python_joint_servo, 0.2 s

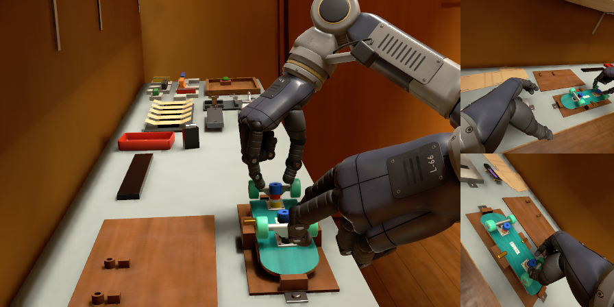R joints -34 32 52 102 3 -97 -49, 503 -166 67, 0 0 -100, 85 53 0, 17, tips 16 24 124, 15 68 126, 6 45 71, -9 40 64, -22 39 58. L joints -64 -12 81 125 50 -78 22, 411 154 121, 10 -70 -71, -99 -14 0, 92, tips 15 7 124, 24 -100 125, 7 -100 126, -10 -40 66, -22 -39 59. Torso joints 559. Base. Camera 466 702 331, 11 -96 -26, -99 -10 -3
right.servo_j([-0.600, 0.556, 0.904, 1.773, 0.058, -1.696, -0.860])
right.gripper.move(0.017)
right.move_thumb(0.016, 0.024, 0.124)
right.move_index(0.015, 0.068, 0.126)
right.move_middle(0.006, 0.045, 0.071)
right.move_ring(-0.009, 0.040, 0.064)
right.move_little(-0.022, 0.039, 0.058)
left.servo_j([-1.117, -0.213, 1.407, 2.183, 0.873, -1.365, 0.385])
left.gripper.move(0.092)
left.move_thumb(0.015, 0.007, 0.124)
left.move_index(0.024, -0.100, 0.125)
left.move_middle(0.007, -0.100, 0.126)
left.move_ring(-0.010, -0.040, 0.066)
left.move_little(-0.022, -0.039, 0.059)
torso.move(0.559)
base.move(0.000, 0.000, 0.000)

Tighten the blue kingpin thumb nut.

right.servo_j([-0.581, 0.596, 0.878, 1.794, 0.030, -1.749, -0.850])
right.gripper.move(0.036)
right.move_thumb(0.017, 0.011, 0.124)
right.move_index(0.015, 0.078, 0.125)
right.move_middle(0.006, 0.045, 0.072)
right.move_ring(-0.010, 0.041, 0.065)
right.move_little(-0.021, 0.039, 0.058)
left.servo_j([-1.119, -0.212, 1.409, 2.182, 0.872, -1.365, 0.385])
left.gripper.move(0.093)
left.move_index(0.024, -0.101, 0.125)
left.move_little(-0.021, -0.039, 0.059)
